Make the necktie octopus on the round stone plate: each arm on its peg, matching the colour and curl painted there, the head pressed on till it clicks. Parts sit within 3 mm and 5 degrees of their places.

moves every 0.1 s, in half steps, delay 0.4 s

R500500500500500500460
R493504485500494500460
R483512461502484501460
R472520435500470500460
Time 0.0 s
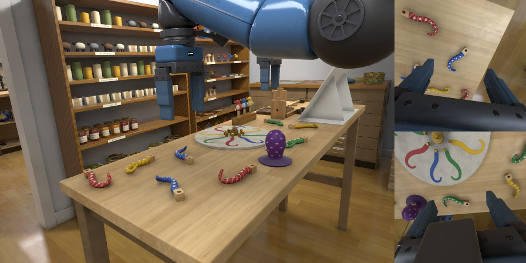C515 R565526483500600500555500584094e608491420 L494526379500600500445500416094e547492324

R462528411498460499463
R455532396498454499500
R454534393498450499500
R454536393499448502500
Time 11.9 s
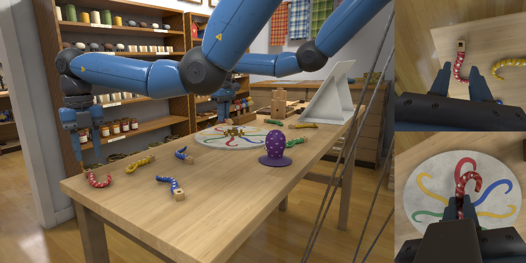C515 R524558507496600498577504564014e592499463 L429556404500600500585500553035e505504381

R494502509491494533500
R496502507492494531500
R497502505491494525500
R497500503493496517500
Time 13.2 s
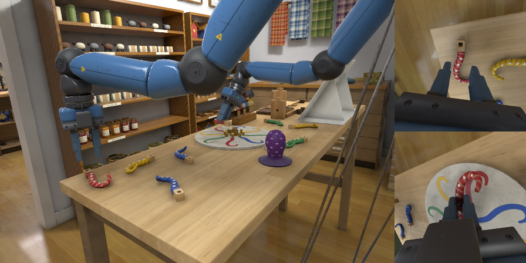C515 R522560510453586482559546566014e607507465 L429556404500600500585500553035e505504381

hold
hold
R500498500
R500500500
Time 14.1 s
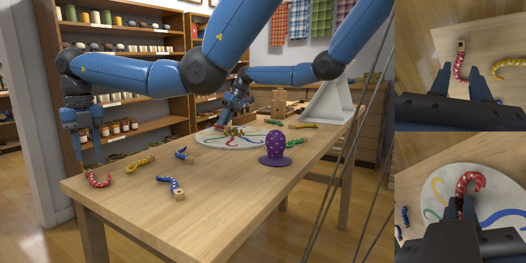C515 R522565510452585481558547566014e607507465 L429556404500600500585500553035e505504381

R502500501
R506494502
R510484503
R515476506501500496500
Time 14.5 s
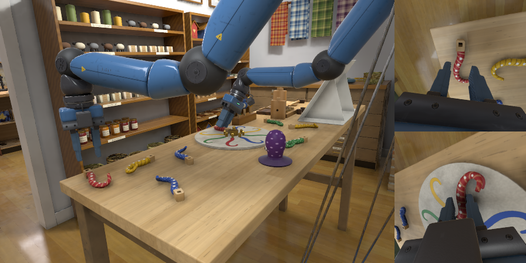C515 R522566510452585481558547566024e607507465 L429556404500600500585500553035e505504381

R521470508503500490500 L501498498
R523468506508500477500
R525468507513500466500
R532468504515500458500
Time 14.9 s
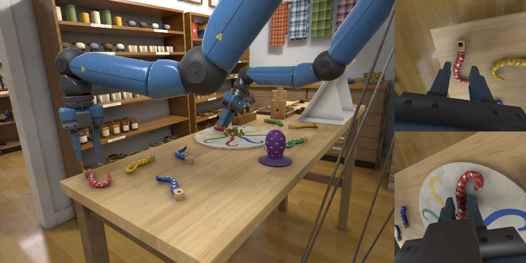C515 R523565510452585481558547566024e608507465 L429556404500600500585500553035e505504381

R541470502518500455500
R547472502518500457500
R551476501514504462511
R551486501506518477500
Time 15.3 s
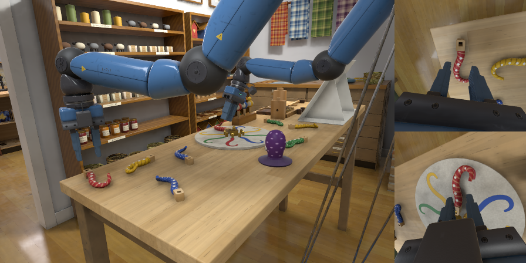C515 R528558512466593487565533569024e606507465 L429556404500600500585500553035e505504381

R552496499502538492500
R566504499501560498500
R581504501500576500500
R589504501500584500500
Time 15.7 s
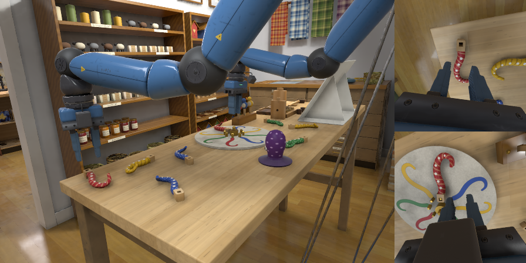C515 R538552512496600499572503570024e602505463 L429556404500600500585500553035e505504381

R589504501498586499500
R589504501498588499500
R587504500501588498500
R587506500502588501500
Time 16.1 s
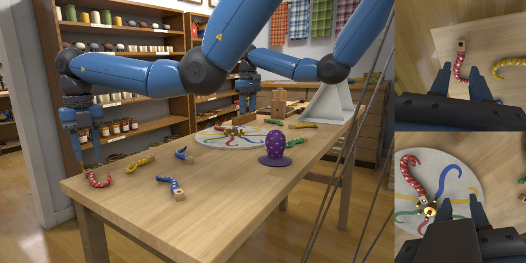C515 R552552512500600500594500533035e610511460 L429556404500600500585500553035e505504381

R587504500501588502500
R584504502501588502500
R582504501502588501500
R579506500500584500500
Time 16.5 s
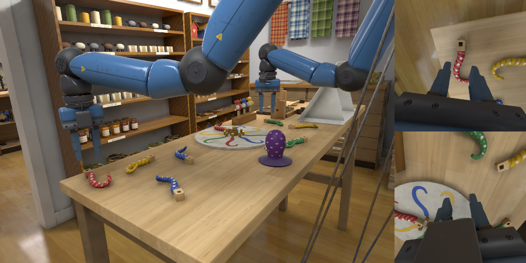C515 R572553512500600500594500467035e622516454 L429556404500600500585500553035e505504381

R570506500498576499500
R554510500498560499500
R537514501497540497500
R519510499497520497500
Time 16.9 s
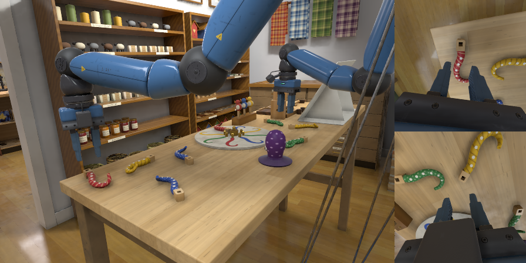C515 R591554513498600502552503415035e632520447 L429556404500600500585500553035e505504381

hold
hold
L500500500
R499502502500498500500 L500502500
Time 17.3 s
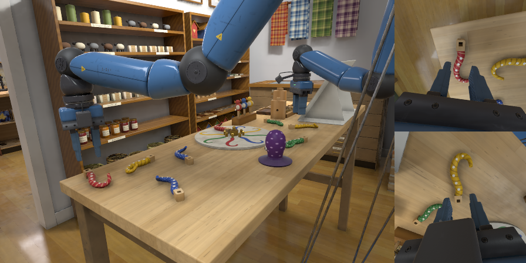C515 R604556513499600501508501400035e636521443 L429556404500600500585500553035e505504381

R501518504500496500500 L500518500498502499500
R502536507500492500500 L498536501
R500550506500492500500 L498550501499502502500
R500554506500494500500 L498554501
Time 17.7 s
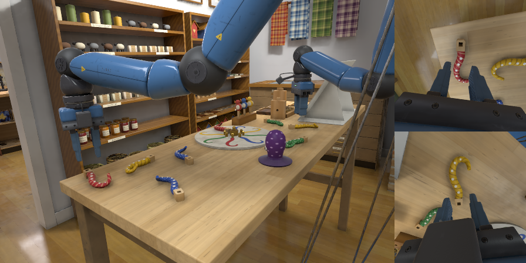C515 R604557513500600500506500400035e637521443 L429556404500600500585500553035e505504381

R501546504 L500546500500502500500
R500534500500500500465 L500532500500500500465
R501518498 L501518498
hold
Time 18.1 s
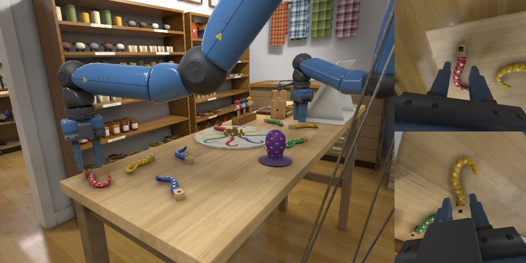C515 R604565514500600500511500401035e637521442 L429565404500600499586500551035e505504381

hold
hold
hold
hold
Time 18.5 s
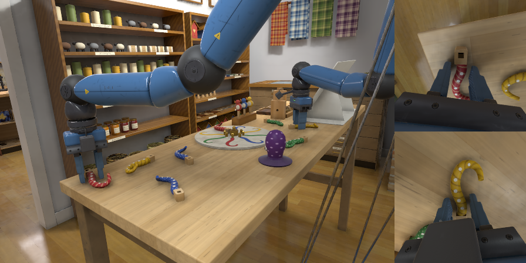C515 R605572514500600500511500401035e637521442 L429571404500600499586500551028e505504381

hold
R500494500 L500494500
R498472499500498500500 L501470502500502500500
R492448500500492500500 L508444508
R470436494500470500500 L528434534500508500500
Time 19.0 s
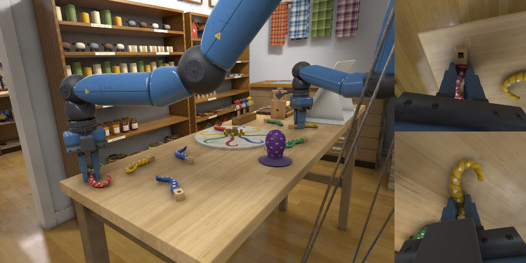C515 R605571514500600500511500401019e637521442 L429571404500600499586500551018e505504381

R447438488500444500500 L552438563500514500500
R427460485500424500500 L571460585501520498500
R413486483498412499500 L578484597501524498500
R408498482498408499500 L581496600499524498500
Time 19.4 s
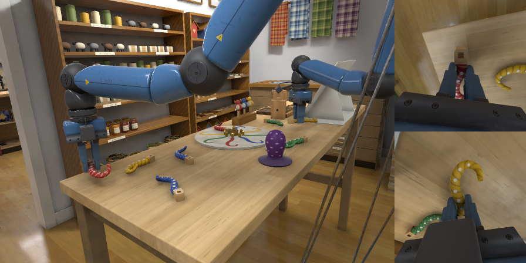C515 R603564514500600500517500401019e637521443 L430563406499600500587501550018e506505381

R406498481499406502500 L581496600500524500500
R406498479499406502500 L580496598500526500500
R406500479499406502500 L573498590501524498500
R404500481499408502500 L558506569501518498500
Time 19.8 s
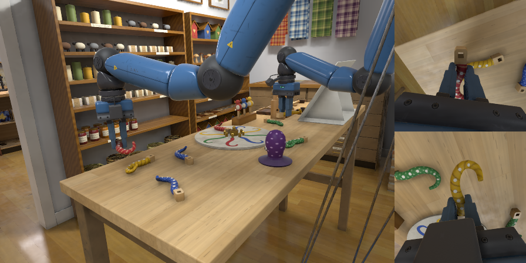C515 R586557510501600500570499429019e631519447 L446556425500600499594501535018e514508387

R402498480499406502500 L539512548502512499500
R400498478500406500500 L519508524
R398498477500406500500 L505502505500502500500
R397498477499406502500
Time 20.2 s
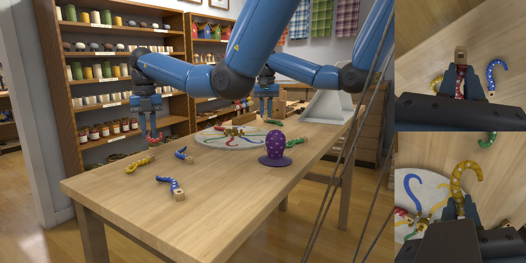C515 R565557506500600500600500494019e622517451 L462555446500600499598501518018e522510394

R398498479499408502500
R402498480500412500500
R408500480499418502500
R427506485499436502500
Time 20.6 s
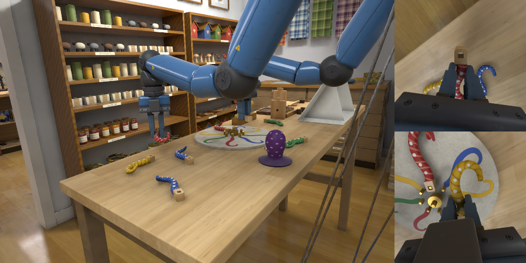C515 R539557501500600500573500569019e604509456 L466557450500600499599500514018e524510396

R451512489499456502500
R476508496499478502500
R496502499502494501500
hold
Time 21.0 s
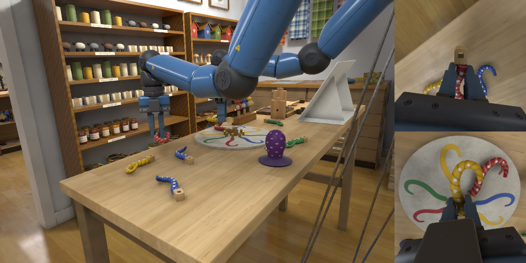C515 R521557497500600500525500597019e592501458 L466557450500600499599500514018e524510396

R502500501500500500500
hold
hold
R500516500
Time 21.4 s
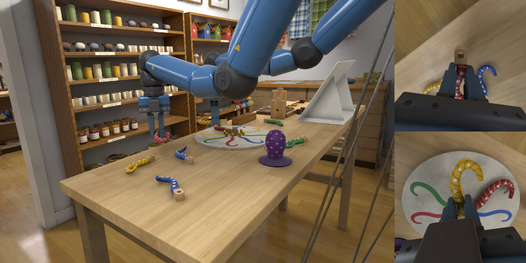C515 R516558496500600500510500599019e587497459 L466557450500600499599500514018e524510396

R500532500499500502500
R500534500
R500530500
R500518500
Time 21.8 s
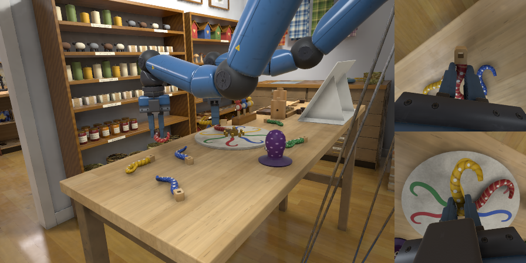C515 R516559496500600500510500599019e587497459 L466557450500600499599500514018e524510396

hold
hold
hold
R500508500
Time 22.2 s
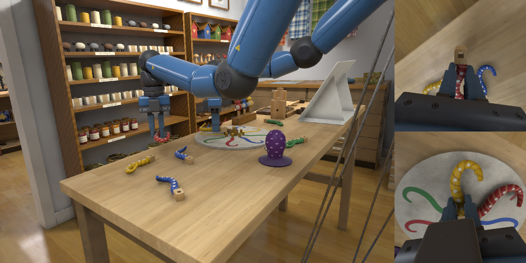C515 R516566496500600500510500599019e586496459 L466557450500600499599500514018e524510396

R500516500500498500516
R500512500
hold
hold
R502494499 L506498502
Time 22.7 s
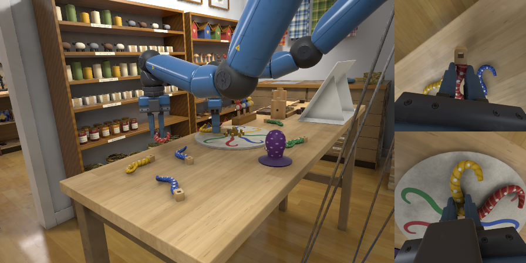C515 R516567496499600500510500599019e586496460 L466557450500600499599500514018e524510396

R502474501500502500500 L527498509500506500500
R507452506500504500500 L553500520500512500500
R535444524500510500500 L583500532500518500500
R565450542500518500500 L605498540500524500500
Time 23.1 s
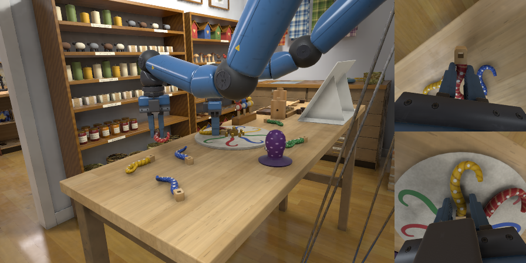C515 R516569496500600500509500600035e586496460 L466557450500600499599500514018e524510396

R587470556500524500500 L615498543501528498500
R597488565500530500500 L616498545501530498500
R600496568499532498500 L616500545501530498500
R598498567499532498500 L614500545501530498500
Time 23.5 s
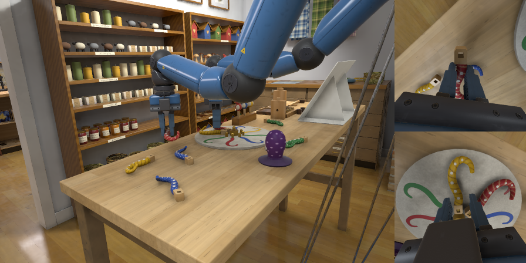C515 R519560498499600500513500599035e589499460 L477557455500600499600500505018e529512396

R596498567501534498500 L609500541501530498500
R599496565501534498500 L604502538501528498500
R599496565500534500500 L581508530500522500500
R597496565500532500500 L555512521500514500500
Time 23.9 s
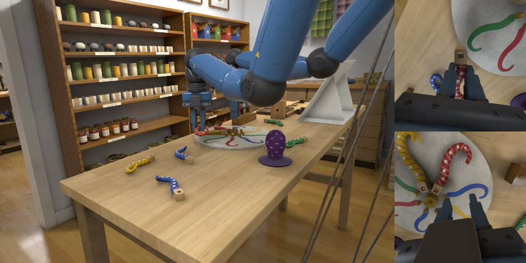C515 R539556512499600500534500594035e602505463 L503556465500600499598500482018e540515396

R593496562501532498500 L526508511
R584498557501530498500 L505502503502502499500
R563506544501522498500
R544510530501516498500
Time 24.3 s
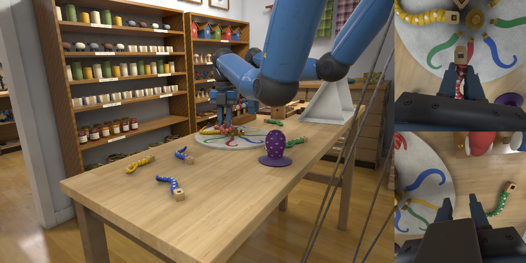C515 R561555527499600500558501582035e612508467 L525557473499600499593500462018e547515398

R523508514
R505502503502502501500
hold
hold
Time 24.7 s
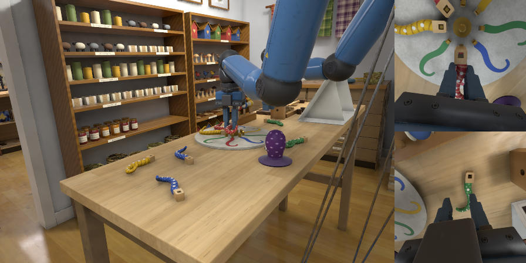C515 R579555539500600499574501567035e619509471 L528559474500600500591500459018e548515398

hold
R500518500 L502516499
R502538501 L503532497498502501500
R502550499 L502536499
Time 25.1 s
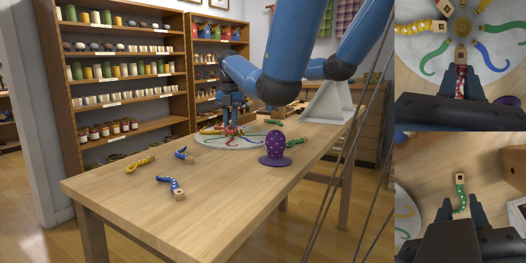C515 R582556541500600500576500565035e620509472 L528559474500600500591500460018e548515398

R500552500 L500530500
R500546500 L500518500
R500532500
R501516498
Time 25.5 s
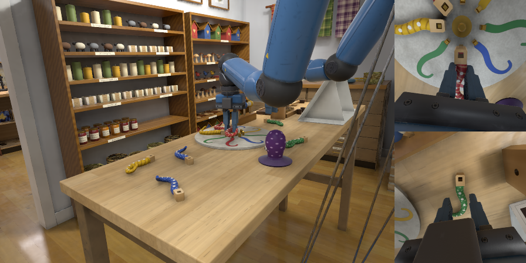C515 R582561541500600500576500565035e620509471 L529562474500600499591500459018e548515398

hold
hold
hold
R500500500 L500508500
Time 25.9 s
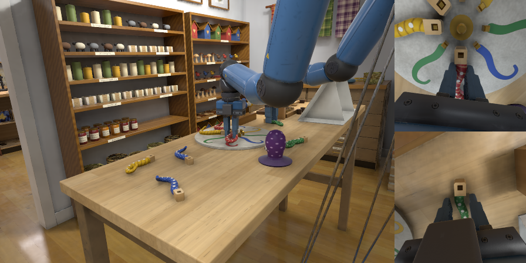C515 R582571541500600500576500565035e620509471 L529567474500600499591500459018e548515397

R500500500500500500466 L500518500500500500516
hold
hold
hold
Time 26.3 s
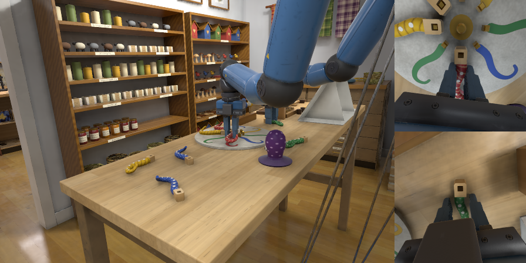C515 R582571541500600500576500565035e621509471 L529567474499600499591500459018e548515397

hold
L500500500
R500496500 L501496498
R500474500 L499472498
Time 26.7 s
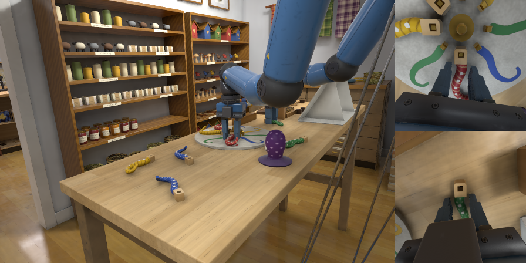C515 R582571541500600500576500565026e621509471 L529569474500600499591500459034e548516397

R498450493500498500500 L494448490
R483436471500490500500 L480442458500498500500
R467436444498480499500 L465452420500494500500
R455458420498472499500 L453472397500490500500
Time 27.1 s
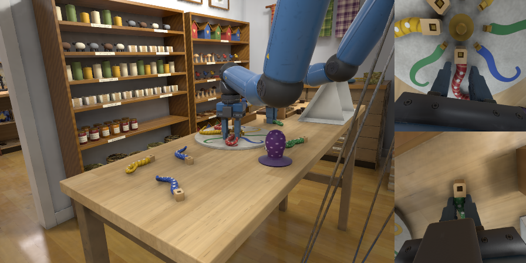C515 R582570541500600500576500565019e621509471 L529568474500600499591500459034e548516397

R445482405500466500500 L447488387500488500500
R442496400500462500500 L446496384502486501500
R442500400498460499500 L447498387504484501500
R442502400498458499500 L447498387501480502500
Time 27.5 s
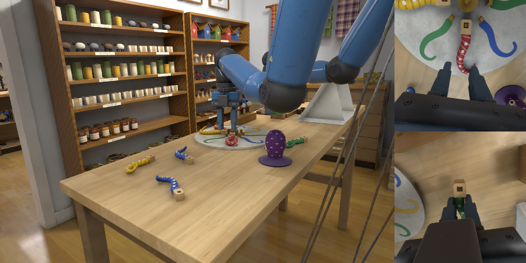C515 R577557533500600500569500572019e620511467 L523557462499600500592500462034e548518391

R443500402500458500500 L448498385499476502500
R446500405499460502500 L446498384499474502500
R450502414498464501500 L446498384499470502500
R462508434498472499500 L446498384499468502500
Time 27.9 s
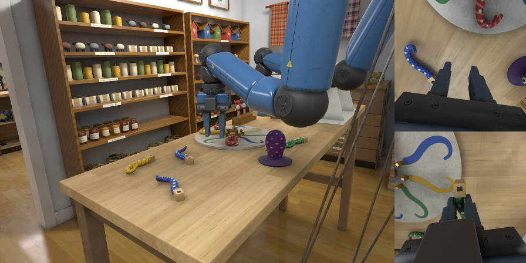C515 R564556511500600500545500590019e619515456 L511555437499600502596501473034e552521373

R474512456500482500500 L446498384498466501500
R487510478499490502500 L449498389498466501500
L452500398498468501500
L463506420496474499500
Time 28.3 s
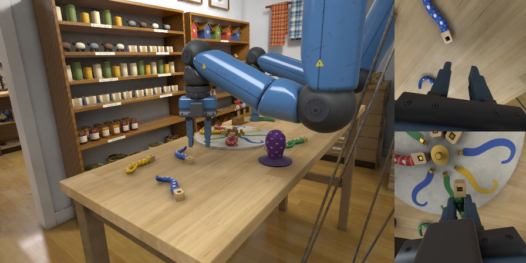C515 R553557491500600500517500599019e618516448 L499555412498600503600502493034e559522363

L476512444497482497500
L487510470
L497504489498496499500
hold
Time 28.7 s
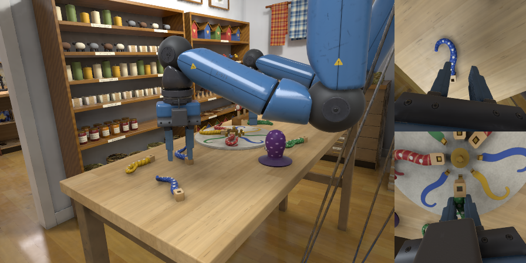C515 R551558486500600500510500599019e617517446 L489554389497600502598502518034e562521363

hold
R499514502 L500518500
R497530503501502498500 L498540499
R498536501 L498550499499500498500
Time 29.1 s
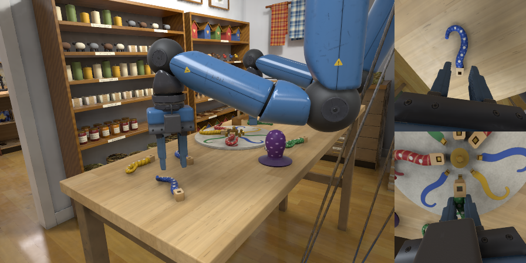C515 R550558486500600500510500599019e617517446 L486556383499600500597501524034e561521364

R500532500 L500552500
R502518501 L500546500
R502506501 L501534498
L501518498
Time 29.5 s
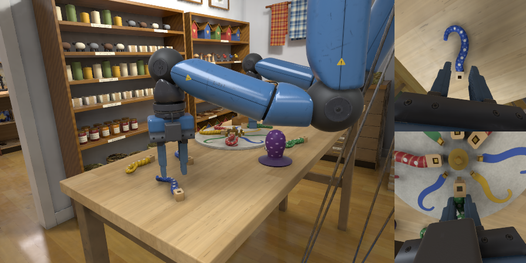C515 R550563487501600500511500599019e617517446 L486562383499600500597501524034e562521364

hold
R502500501500500500500
hold
hold
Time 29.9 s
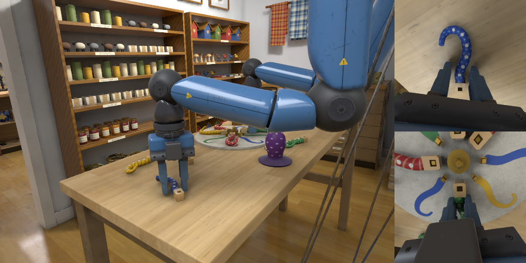C515 R550566487500600500511500599019e618517445 L486571383500600500597500524034e563521364

R500508500
R500518500500500500516 L502498501500500500466
hold
R502502501
L500500500
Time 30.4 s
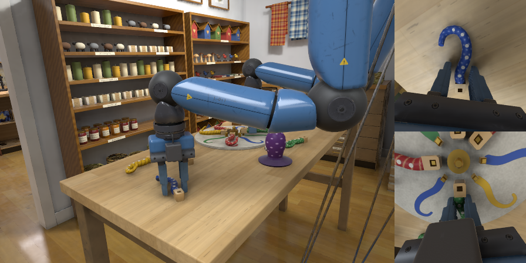C515 R550567487500600500511500599019e618517445 L486571383500600500597500524034e563521364

hold
R500500500
R500496500 L500496500
R501474498 L499474502
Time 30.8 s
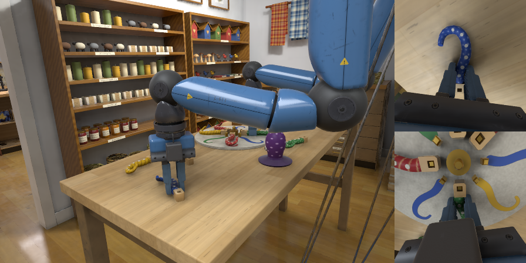C515 R550569487500600500511500599024e618517445 L486571383500600500597500524019e563521364

R508450494500496500500 L502450507500506500500
R535442476500484500500 L516438525500528500500
R566450453500472500500 L530438549500552500500
R586468440501462502500 L544458569500570500500
